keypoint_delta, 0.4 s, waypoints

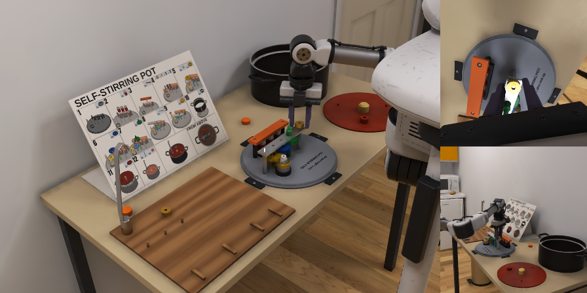R 187 733 1236, -1 100 -1, 97 1 -24, 33. Base. Camera 835, -3 54 84, 100 6 0

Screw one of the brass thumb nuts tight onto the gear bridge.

R500499499511500454490500548 B500500500
